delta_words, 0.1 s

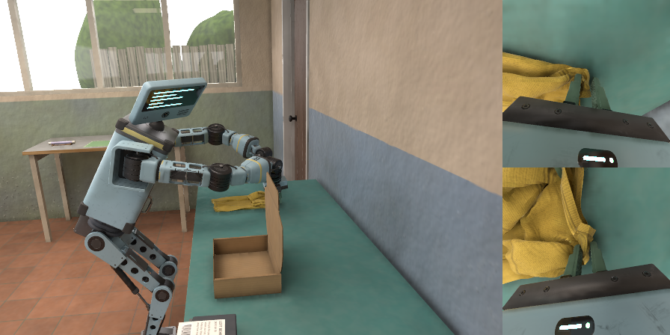R 106 671 1765, 11 96 26, 97 -16 18, 17. L 90 671 1887, 19 96 -19, 96 -15 22, 20. Base. Camera 693, -1 27 96, 100 3 0

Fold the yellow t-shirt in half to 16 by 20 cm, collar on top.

R right 5 down 1 away 1 tipright 1 open 5 L right 5 down 1 away 1 tipright 1 open 3
